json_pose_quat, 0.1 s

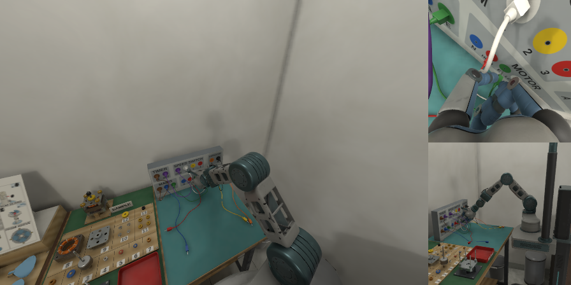R 673 -60 86, 71 1 -70, 1 -100 0, 7, tips 0 -16 157, -23 0 94, 0 9 157, 17 0 122. Base. Camera 22 126 762, 79 -35 -51, -41 -91 0
{"arm": {"position": [0.673, -0.060, 0.086], "rotation": [0.003, -0.923, -0.005, -0.386], "gripper": 0.007, "thumb": [0.000, -0.016, 0.157], "index": [-0.023, 0.000, 0.094], "middle": [0.000, 0.009, 0.157], "ring": [0.017, 0.000, 0.122]}, "base": [0.000, 0.000, 0.000]}

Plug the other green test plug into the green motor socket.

{"arm": {"position": [0.676, -0.060, 0.086], "rotation": [0.001, -0.923, -0.001, -0.386], "gripper": 0.000, "thumb": [0.000, -0.008, 0.153], "index": [-0.024, 0.000, 0.099], "middle": [0.000, -0.004, 0.150], "ring": [0.024, 0.000, 0.108]}}
